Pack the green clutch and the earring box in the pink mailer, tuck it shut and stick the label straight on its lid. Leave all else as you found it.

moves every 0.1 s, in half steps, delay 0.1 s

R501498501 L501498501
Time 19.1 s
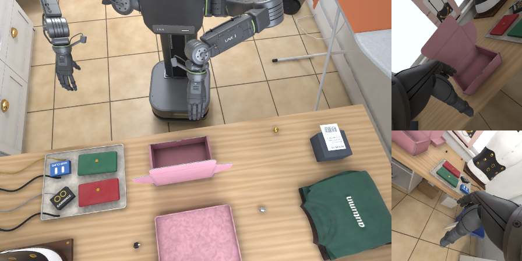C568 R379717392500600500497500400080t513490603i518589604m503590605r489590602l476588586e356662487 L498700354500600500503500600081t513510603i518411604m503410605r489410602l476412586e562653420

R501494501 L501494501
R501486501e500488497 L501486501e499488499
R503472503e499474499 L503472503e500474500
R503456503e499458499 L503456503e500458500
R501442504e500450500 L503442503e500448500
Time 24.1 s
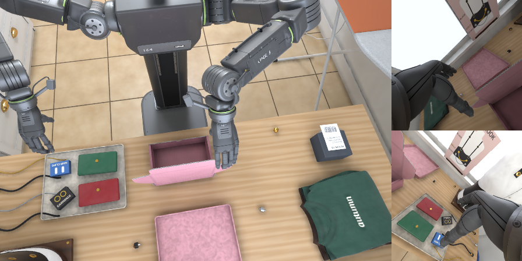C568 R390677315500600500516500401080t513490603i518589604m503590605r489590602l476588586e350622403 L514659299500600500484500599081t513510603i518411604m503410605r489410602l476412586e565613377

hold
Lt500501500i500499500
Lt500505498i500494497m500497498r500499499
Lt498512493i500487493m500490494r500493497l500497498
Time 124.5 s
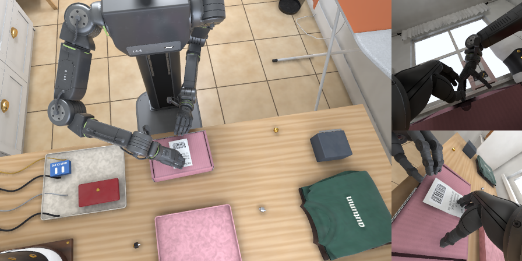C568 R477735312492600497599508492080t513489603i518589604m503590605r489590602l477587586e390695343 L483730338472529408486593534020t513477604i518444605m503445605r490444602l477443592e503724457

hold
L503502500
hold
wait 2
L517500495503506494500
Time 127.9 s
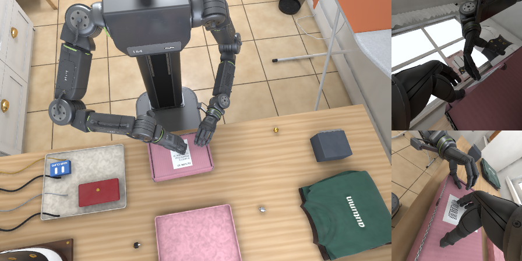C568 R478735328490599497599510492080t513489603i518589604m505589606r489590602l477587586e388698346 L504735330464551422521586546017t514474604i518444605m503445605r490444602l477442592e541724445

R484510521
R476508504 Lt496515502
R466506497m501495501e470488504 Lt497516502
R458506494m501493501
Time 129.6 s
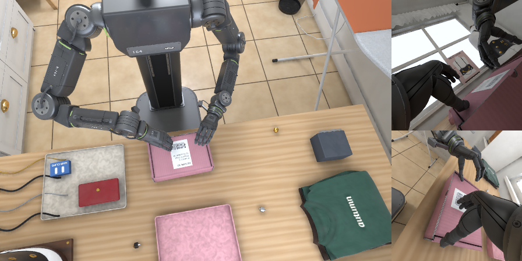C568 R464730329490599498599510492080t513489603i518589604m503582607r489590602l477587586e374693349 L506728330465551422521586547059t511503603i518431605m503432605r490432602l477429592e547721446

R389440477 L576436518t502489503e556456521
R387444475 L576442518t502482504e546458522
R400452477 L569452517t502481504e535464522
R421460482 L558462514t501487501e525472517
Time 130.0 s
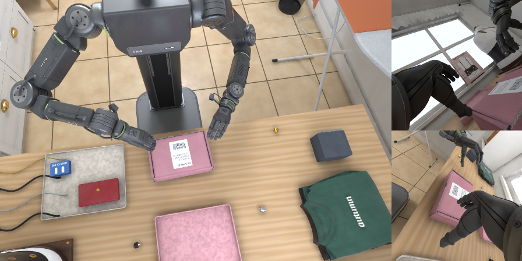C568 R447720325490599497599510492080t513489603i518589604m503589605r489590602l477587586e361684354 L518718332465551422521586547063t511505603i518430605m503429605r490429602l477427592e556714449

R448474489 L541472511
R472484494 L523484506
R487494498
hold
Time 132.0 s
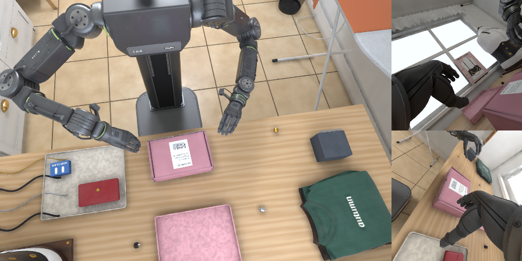C568 R436714322490599498599510492080t513489603i518589604m503590605r489590602l477587586e354678359 L526713334465551422521586547050t512492604i518430605m503429605r490429602l477427592e560710452

done
